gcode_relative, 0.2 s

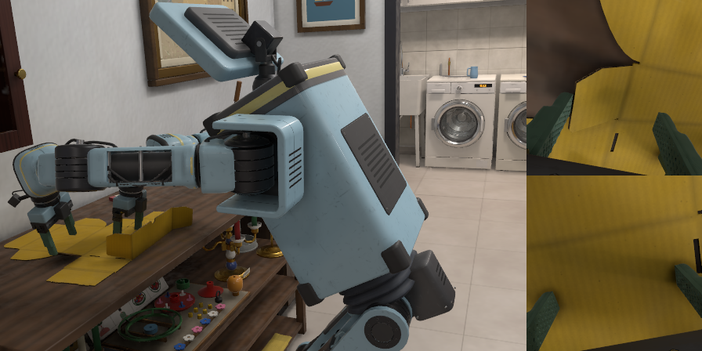R 592 -30 816, 19 2 -98, 13 -99 0, 110. L 663 150 855, 3 -26 -96, 8 -96 27, 77. Base. Camera -365 1176 1344, 39 -89 -25, -92 -39 -5

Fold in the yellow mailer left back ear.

T1 G91 G1 X0.0 Y0.0 Z0.0 A0.0 B0.0 C0.0 S110.0
T2 G91 G1 X0.5 Y-5.3 Z9.4 A-1.2 B0.2 C-0.3 S70.7
